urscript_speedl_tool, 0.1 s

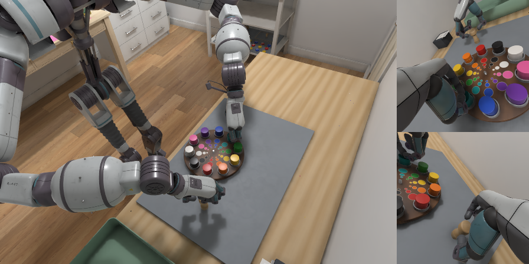R -48 784 361, 0 100 1, 100 0 3, 28, tips 25 25 133, 25 92 135, 9 54 92. L 76 789 642, -1 100 0, -11 0 99, 0, tips 24 -49 132, 28 -64 134, 9 -54 87. Base. Camera 846, -6 76 65, 100 8 0

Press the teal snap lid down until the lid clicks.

speedl(in_tool([0.000, 0.000, 0.000, 0.00, 0.00, 0.00]), a=5) # right
rq_move(195) # right
set_thumb([0.000, 0.000, 0.000]) # right
set_index([0.000, 0.000, 0.000]) # right
set_middle([0.000, 0.000, 0.000]) # right
speedl(in_tool([-0.048, -0.189, -0.016, 0.00, 0.00, 0.00]), a=5) # left
rq_move(255) # left
set_thumb([0.000, 0.000, 0.000]) # left
set_index([0.000, 0.000, 0.000]) # left
set_middle([0.000, -0.001, -0.015]) # left
set_base([0.000, 0.000, 0.00])
